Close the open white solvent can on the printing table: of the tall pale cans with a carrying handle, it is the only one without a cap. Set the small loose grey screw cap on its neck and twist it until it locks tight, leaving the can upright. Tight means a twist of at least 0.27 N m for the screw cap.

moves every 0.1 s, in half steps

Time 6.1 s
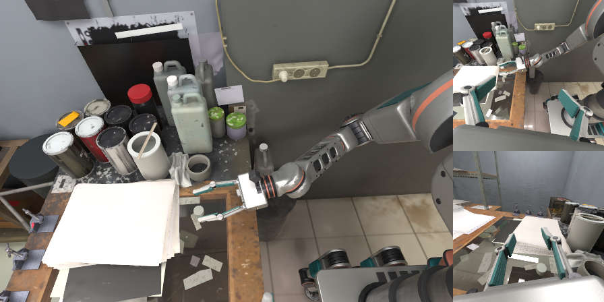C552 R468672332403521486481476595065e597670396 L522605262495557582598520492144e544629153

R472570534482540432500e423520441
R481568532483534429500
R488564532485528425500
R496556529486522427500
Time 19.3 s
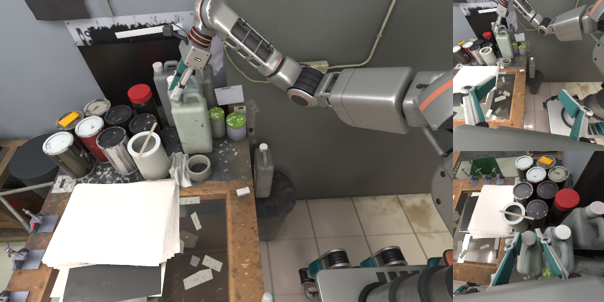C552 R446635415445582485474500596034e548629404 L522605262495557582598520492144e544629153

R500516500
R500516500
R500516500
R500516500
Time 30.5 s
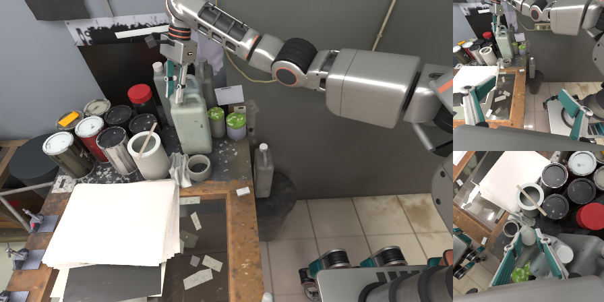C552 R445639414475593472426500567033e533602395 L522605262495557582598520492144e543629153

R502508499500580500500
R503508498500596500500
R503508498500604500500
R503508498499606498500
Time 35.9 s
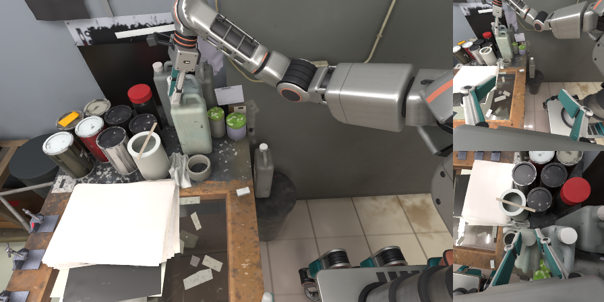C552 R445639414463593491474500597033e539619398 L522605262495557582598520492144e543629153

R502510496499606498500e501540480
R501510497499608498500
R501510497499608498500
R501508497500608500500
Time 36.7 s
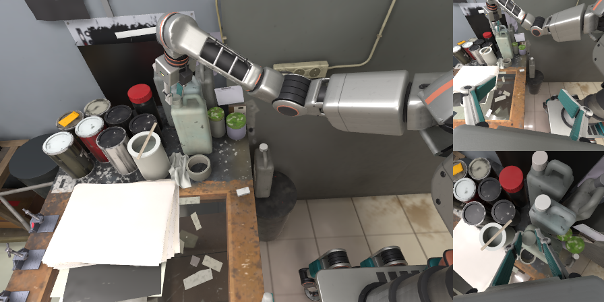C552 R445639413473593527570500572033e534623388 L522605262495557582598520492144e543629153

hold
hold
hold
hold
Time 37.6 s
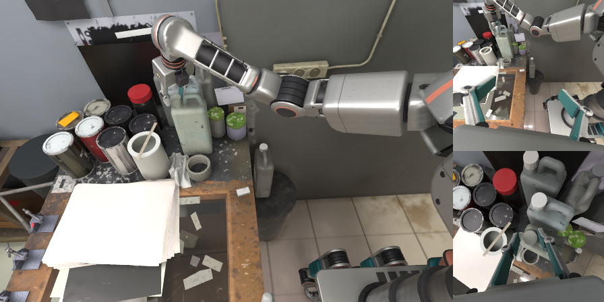C552 R445640413476593530578500563045e532622386 L522605262495557582598520492144e543629153

R499500503500474500500
R498500504500446500500
R497500502499416498500
R498500501499394498500
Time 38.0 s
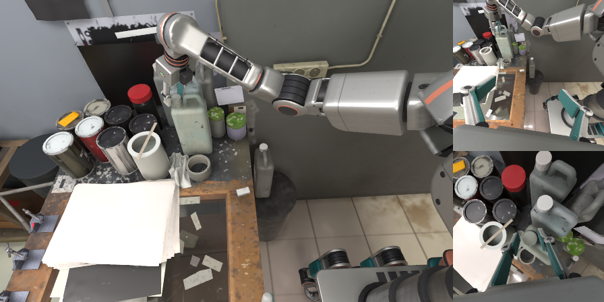C552 R445640413471593524562499578045e535623390 L522605262495557582598520492144e543629153

R499498498498382501500
R499500498498376501500
R499498498498374501500
R500498500500374500500
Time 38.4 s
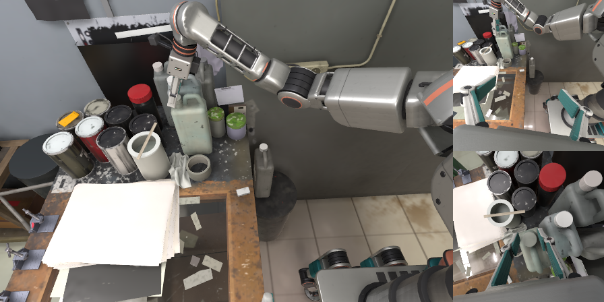C552 R444640413463593504510500599045e539622397 L522605262495557582598520492144e544629153

R501498497498374501500
R501498497498376501500
R501498497499390503500
R501498497501410502500
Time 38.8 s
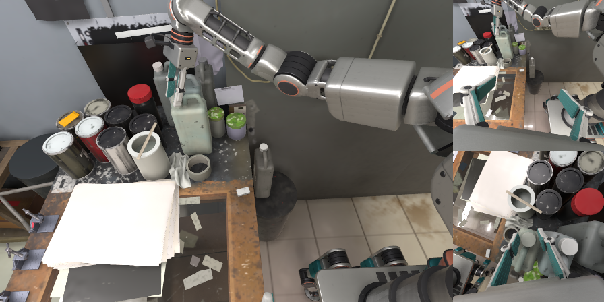C552 R444639413471593477439501580045e535609396 L522605262495557582598520492144e543629153

R503500498501442502500
hold
hold
hold
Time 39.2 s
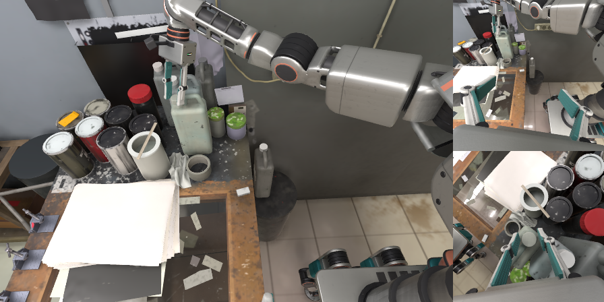C552 R445639413477593470422501562045e532598394 L522605261495557582598520492144e543629153

hold
hold
R500500500500500500477
hold
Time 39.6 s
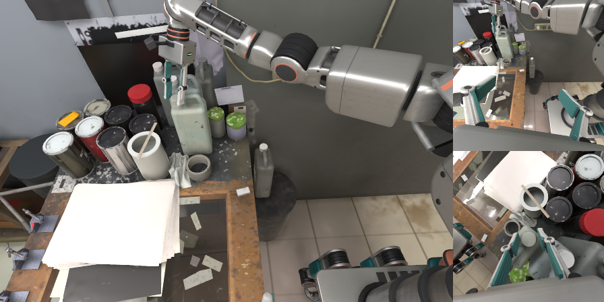C552 R445639413477593470421500562045e532598394 L522605262495557582598520492144e543629153

hold
hold
R498500501500504500500
R498502501500520500500
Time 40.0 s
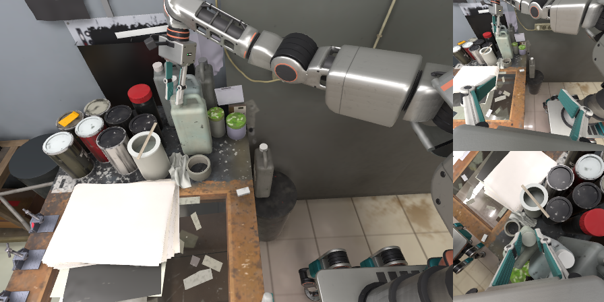C552 R445640413477593470421500562033e532598394 L522605262495557582598520492144e543629153

R500504500500542500500
R500506500500570500500
R500508500500590500500
R502510499500602500500
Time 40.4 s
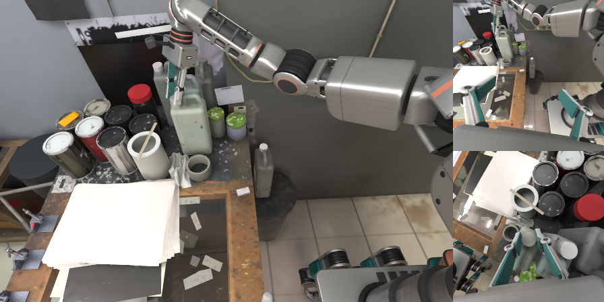C552 R444640413469593479444500583033e536612396 L522605262495557582598520492144e543629153

R502514499500608500500
R502518499500610500500
R502522499500610500500
R502524499500602500500
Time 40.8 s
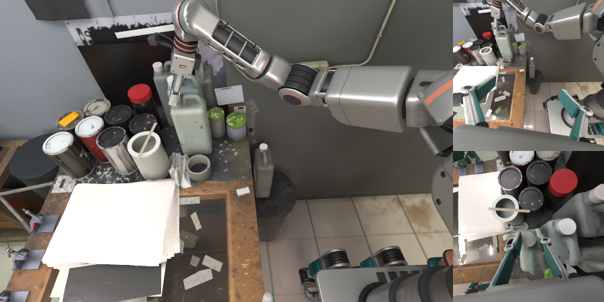C552 R444640413462592500499500600033e540622397 L522605261495557582598520492144e543629153

R502524499499590498500
R502526499499578498500
R502526499497566499500
R502524499497558499500
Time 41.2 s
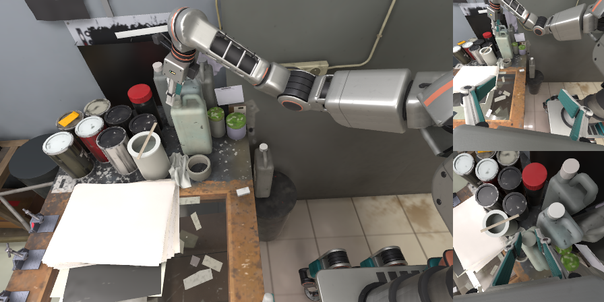C552 R444640413464592517542500591033e539624394 L522605261495557582598520492144e543629153

R502524499499550498500
R499524498498536497500
R496524498
hold
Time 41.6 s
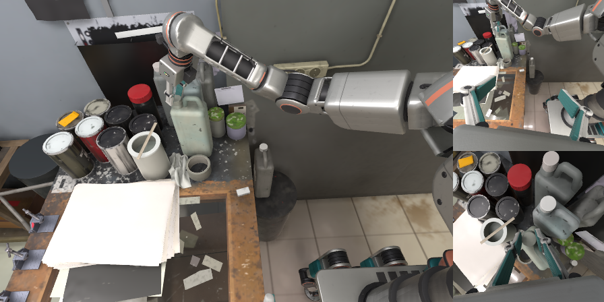C552 R445640413469592523560501580033e536624392 L523605261495557582598520492144e543629153

R498524501499504498500
hold
hold
hold
R498512501500502500528
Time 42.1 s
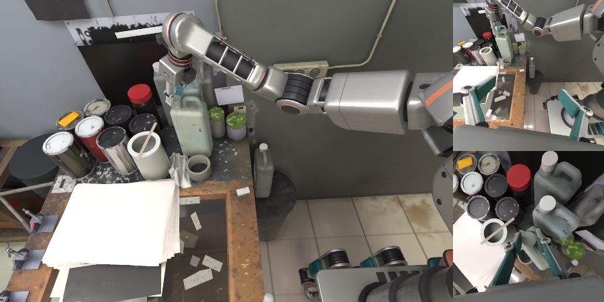C552 R445640413468592523561501579033e537625392 L523605261495557582598520492144e543629153

R500502500501500502500
R500500500
hold
R500494500
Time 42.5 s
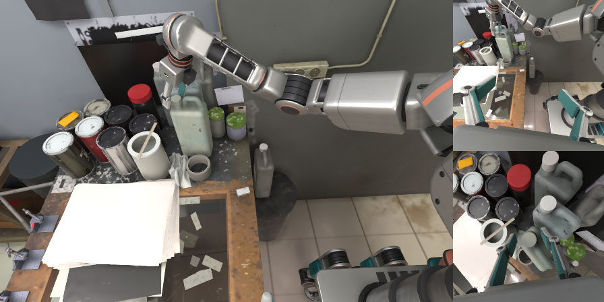C552 R445640413468592524561501580061e537625392 L522605262495557582598520492144e543629153

hold
hold
hold
hold
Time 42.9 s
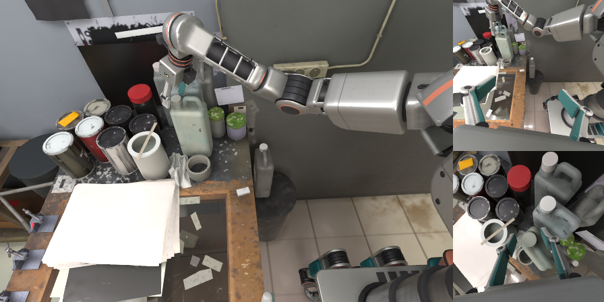C552 R445640413468592524561501579061e537625392 L522605262495557582598520492144e543629153

hold
R508478494
R516454489501498502500e492498488
R531420478507492510500
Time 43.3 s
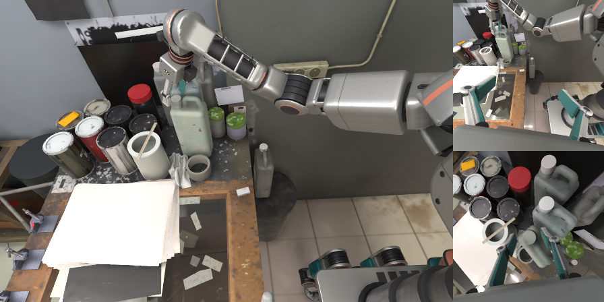C552 R446637412467591524561501580061e537625391 L522605262495557582598520492144e543629153

R542400473513484518500
R548398471518480522500e525514529
R549408476516478520500e539498556
R544426479514482517500e546484570
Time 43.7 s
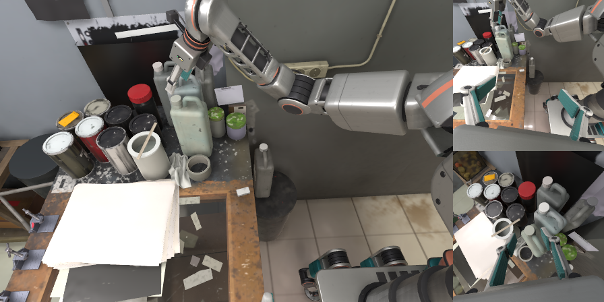C552 R453620408454584527552501585061e539627394 L522605262495557582598520492144e543629153

R536444482511484512500e544478567
R525466487506490508500e533482548
hold
hold
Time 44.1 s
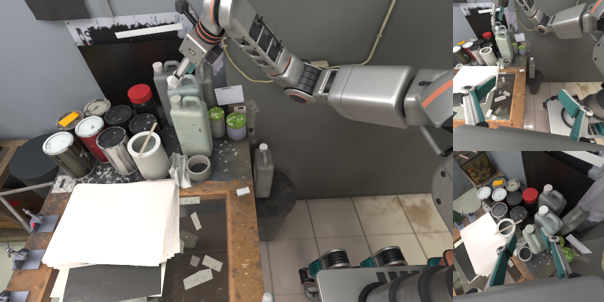C552 R457614406448581528547500588061e545624403 L522605262495557582598520492144e544629153

hold
hold
hold
hold
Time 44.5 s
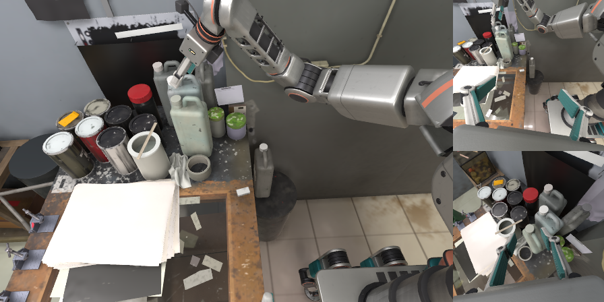C552 R458614406448581528547500588061e545624403 L522605262495557582598520492144e544629153

hold
hold
hold
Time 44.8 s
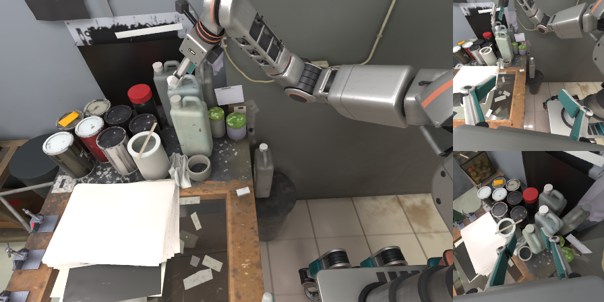C552 R457614406448581528547500588061e545624403 L522605262495557582598520492144e544629153

hold
hold
hold
hold
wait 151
done
